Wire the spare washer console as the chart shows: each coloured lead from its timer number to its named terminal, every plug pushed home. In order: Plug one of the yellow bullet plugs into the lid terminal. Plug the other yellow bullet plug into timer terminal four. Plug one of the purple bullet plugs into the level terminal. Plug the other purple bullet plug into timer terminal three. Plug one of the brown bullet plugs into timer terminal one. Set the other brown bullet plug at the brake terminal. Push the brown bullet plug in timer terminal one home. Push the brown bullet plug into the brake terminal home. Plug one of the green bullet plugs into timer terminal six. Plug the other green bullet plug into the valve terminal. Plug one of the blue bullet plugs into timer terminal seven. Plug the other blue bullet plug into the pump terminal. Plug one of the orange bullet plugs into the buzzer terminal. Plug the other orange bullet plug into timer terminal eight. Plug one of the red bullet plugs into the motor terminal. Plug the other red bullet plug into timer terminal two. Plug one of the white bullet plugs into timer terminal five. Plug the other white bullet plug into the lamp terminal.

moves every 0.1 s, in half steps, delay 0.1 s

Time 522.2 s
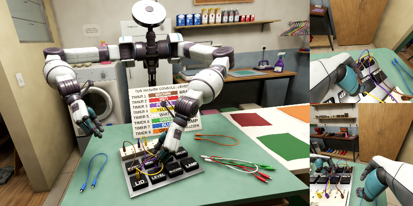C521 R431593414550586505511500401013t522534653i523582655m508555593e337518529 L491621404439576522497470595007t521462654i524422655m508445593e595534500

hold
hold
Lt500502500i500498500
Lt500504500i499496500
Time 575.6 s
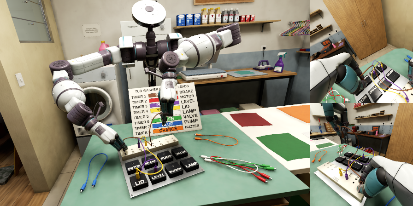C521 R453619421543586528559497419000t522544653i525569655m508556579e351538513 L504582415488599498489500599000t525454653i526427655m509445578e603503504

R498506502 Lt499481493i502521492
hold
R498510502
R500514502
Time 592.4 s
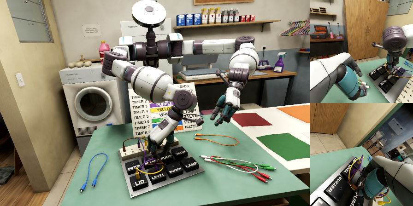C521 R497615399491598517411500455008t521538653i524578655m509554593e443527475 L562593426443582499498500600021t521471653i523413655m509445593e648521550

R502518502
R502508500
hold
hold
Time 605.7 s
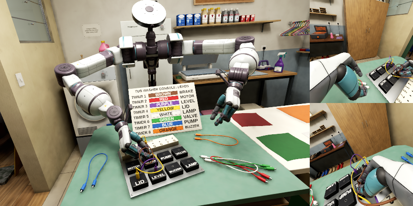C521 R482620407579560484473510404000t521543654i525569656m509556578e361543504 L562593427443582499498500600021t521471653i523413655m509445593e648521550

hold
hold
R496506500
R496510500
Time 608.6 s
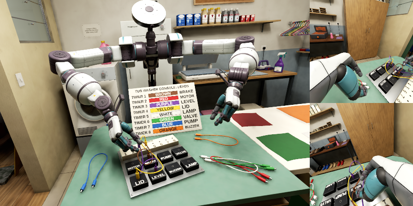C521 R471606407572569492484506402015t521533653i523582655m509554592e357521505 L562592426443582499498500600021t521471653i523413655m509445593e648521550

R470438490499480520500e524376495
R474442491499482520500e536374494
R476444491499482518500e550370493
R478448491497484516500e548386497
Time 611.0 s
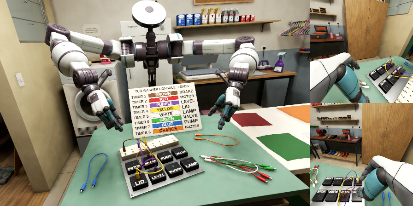C521 R457580404550587505511500401014t521534653i523582655m509554592e360488508 L562593426443582499498500600084t521514652i522375654m509445593e648521550

L508502494500502496500t500487501i500507500
L513504491500502494500t500489501i500506499
L519504485500504492500t500489500i500505498
L531502478501506490500t500489500i500506499
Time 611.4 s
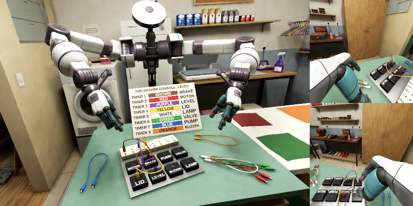C521 R457580404550587505511500401014t521534653i523582655m509554592e360488508 L564593425445583499499500600064t522500653i522386656m509445593e648521549

L542504470501506486500t500491498i500507500
L548504465499508484500t501491492i500509496
L550506463499508484500t502489485i501510490e485496477
L552508463499508482500t502490482i502510485
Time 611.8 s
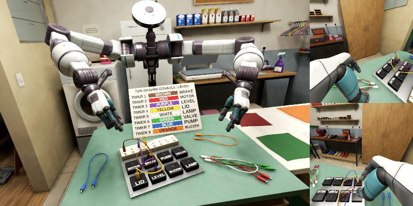C521 R457580404550587505511500401014t521534653i523582655m509554592e360488508 L574594418454589502506500600043t522485649i522397652m509445593e645522545

L554506461499510480500i502509485
L554512463499510480500t500494494i502509490
L554508459497508480500t500494499i501504496
L554510461497508480500t500496500i500503499
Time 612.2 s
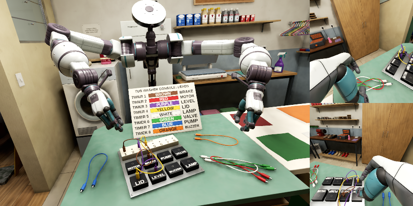C521 R457580404550587506511500401014t521534653i523582655m509554592e361487508 L586596410467594504513500599027t524475633i525410635m509445593e641523539

L554514461497510482500t500499500i500502500e480502471
L554518463497510482500
L552522463495508482500
L550526463495508482500t500497499i500503499m500500499
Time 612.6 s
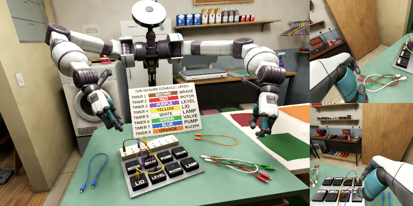C521 R457580404550587505511500401014t521534653i523582655m509554592e361488508 L597599402479598505519500598023t524472633i525412635m509445593e638524534

L550530465497508482500t500499500i500501500m500501500
L546536468497508482500i500499500
L542544472495506484500m500500501
L535550476495504488500i500499500e477522477
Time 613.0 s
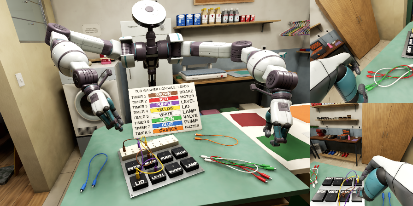C521 R457580404550587505511500401014t521534653i523582655m509554592e361488508 L608606395491600503526499597021t524471633i525414635m509446593e633528527

L529554480497504490500
L519550485496504492500
L510556493
L506548496
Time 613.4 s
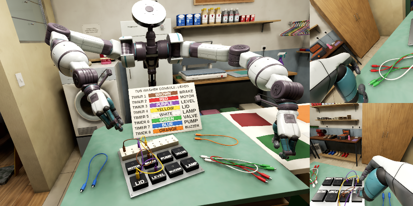C521 R457580404550587505511500401014t521534653i523582655m509554592e361487508 L615617390498600501529500596022t524471633i525412635m509446593e627534523

L504540498500500498500
L502530500
L498526500
L500518500
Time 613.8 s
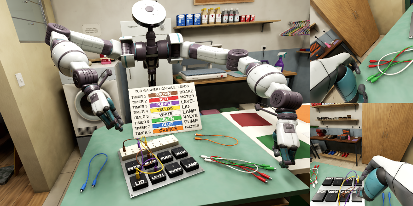C521 R457580404550587505511500401014t521534653i523582655m509554592e361487508 L616626389500600501529500596022t524471633i525412635m509446593e625540521

L500514500
L500508500
L500506500
hold
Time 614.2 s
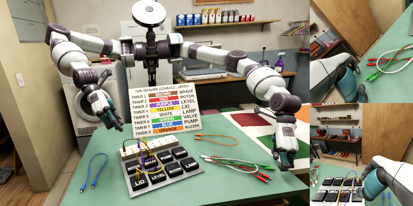C521 R457580404550587505511500401014t521534653i523582655m509554592e361487508 L616629389500600501529500596022t524471633i525412635m509446593e624542521

hold
L500500500
hold
L500502500t500497500i500502500
L502506502t500495500i500505500
L502510504e502496504
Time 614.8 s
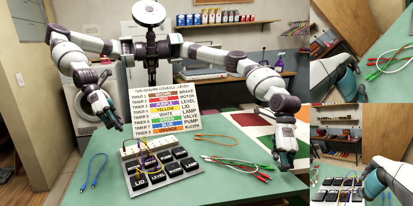C521 R457580404550587505511500401014t521534653i523582655m509554592e361488508 L616630389500600500529500596020t524470633i525414635m509446593e624542521

L502510506i500505500
L500508506i500504500
L500510506t500499500
L502512504t500498500i500502500
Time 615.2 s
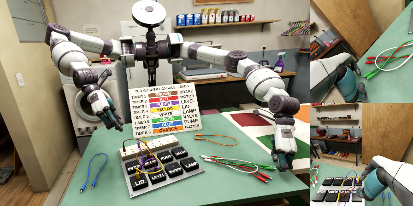C521 R457580404550587505511500401014t521534653i523582655m509554592e361488508 L616632391500600500529500596013t524466633i526419635m509446593e624542521

L502512502t500501500
L500512500t501497498i501505498m500500498
L498512500t500499500i500500501m500500499
L500512500t500498500i500502500
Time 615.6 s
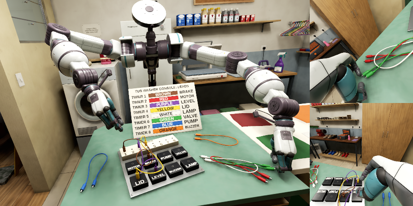C521 R457580404550587505511500401014t521534653i523582655m509554592e361488508 L616634391500600500529500596010t524464633i526423634m509446592e624543522

L500512500i500497502m500500501
L500516500i499497501
L500518500i499496502
L498500500i499496502
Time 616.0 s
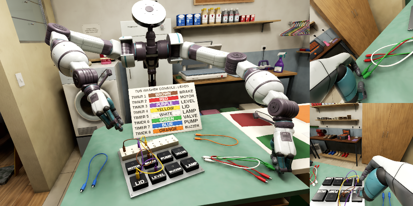C521 R457580404550587505511500401014t521534653i523582655m509554592e361488508 L617636391499600500529500596008t524463633i527423633m509446593e623545521

Li499496503
hold
Li500501500
hold
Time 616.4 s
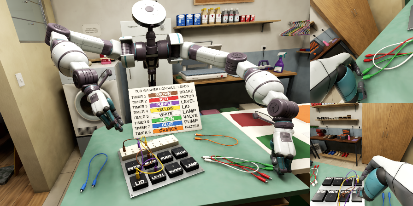C521 R457580404550587506511500401014t521534653i523582655m509554592e361488508 L616636391500600500529500596010t524463633i526419636m509446593e623545521

hold
hold
L490500501
L480500505
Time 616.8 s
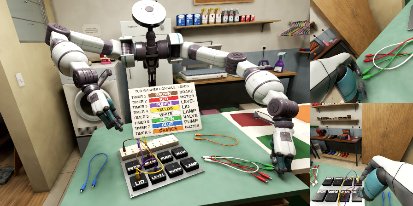C521 R457580404550587505511500401014t521534653i523582655m509554592e361488508 L616636391500600500529500596010t524463633i526420636m509446593e623544521

L477500509498500500500
L479500509
L479500509
L478500507500500500500
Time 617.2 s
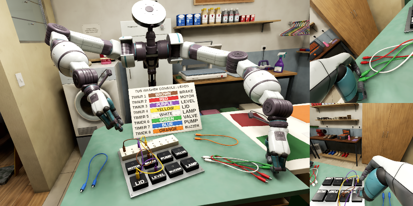C521 R457580404550587506511500401014t521534653i523582655m509554592e361488508 L611635393500600500529500596010t524463633i526420636m509446593e626543523

L480502507
L480500507
hold
L496500502
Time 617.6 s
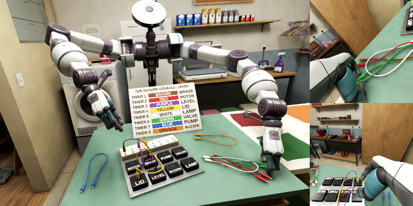C521 R457580404550587506511500401014t521534653i523582655m509554592e361488508 L607636394500600500529500596010t524463633i526420636m509446593e627542524

hold
hold
Li500501499
hold
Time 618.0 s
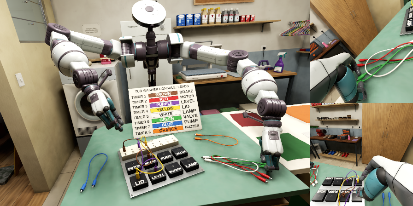C521 R457580404550587505511500401014t521534653i523582655m509554592e361488508 L607636394500600500529500596010t524463633i526420636m509446593e627541524

L502500500
hold
Lt500499500
L502500498
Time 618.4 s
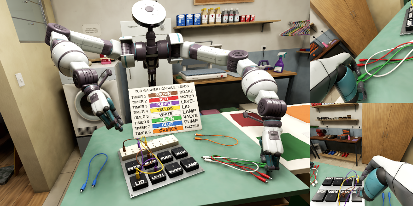C521 R457580404550587505511500401014t521534653i523582655m509554592e361488508 L607636394500600500529500596010t524463633i526421635m509446593e627541524

hold
L500500500
hold
hold
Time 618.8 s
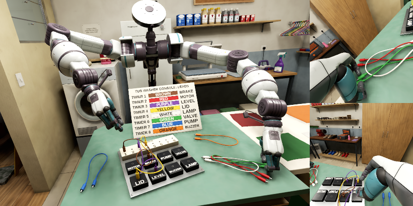C521 R457580404550587505511500401014t521534653i523582655m509554592e361488508 L607635394500600500529500596009t524463633i526421635m509446593e627542524

Lt500502500i500498500
Lt500504500i499496500
hold
Li500498500
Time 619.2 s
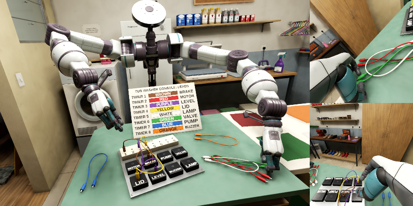C521 R457580404550587505511500401014t521534653i523582655m509554592e361488508 L607636394500600500529500596013t524465633i526418635m509446593e627542524

hold
L504500498
L510500497
L516500497
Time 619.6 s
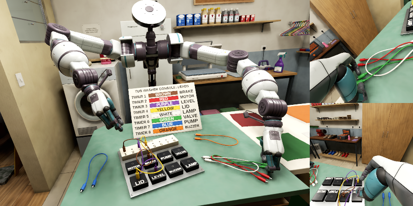C521 R457580404550587505511500401014t521534653i523582655m509554592e361488508 L608635394500600500529500596015t524466633i526417635m509446593e627542524

L520500495e496500496
L518502495
L514500495
L508500496
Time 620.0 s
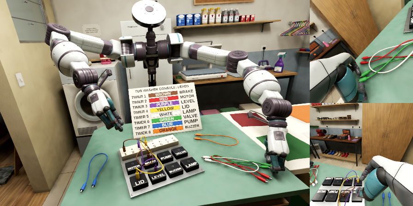C521 R457580404550587505511500401014t521534653i523582655m509554592e361488508 L612636393500600500529500596015t524466633i526417635m509446593e626542523

hold
hold
hold
L506500500500510500500t500499500i500501500
L512502499500520500500t500496500i500504500
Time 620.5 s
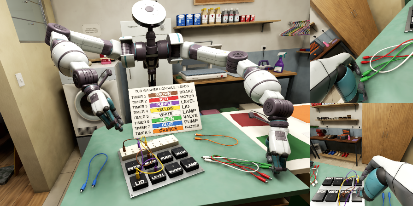C521 R457580404550587505511500401014t521534653i523582655m509554592e361488508 L612635393500600500529500596015t524466633i526417635m509446593e626543523

L514504499500522500500t500495500i500505500
L514500499500522500500i501505500
L510500501500514500500
Lt500499500i500502500
